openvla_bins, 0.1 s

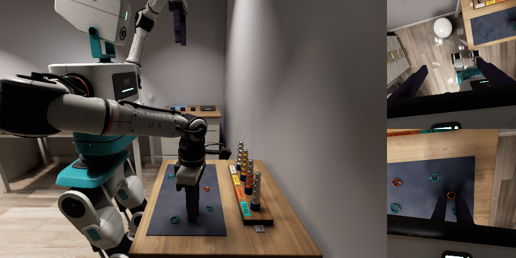R -1 242 562, 2 95 31, -25 31 -92, 20. L -56 -391 885, 2 95 31, -12 31 -94, 128. Base. Camera 420, -2 -95 -31

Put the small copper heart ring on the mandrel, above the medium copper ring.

129 119 126 128 128 128 1 128 128 128 128 128 128 255 128 128 128
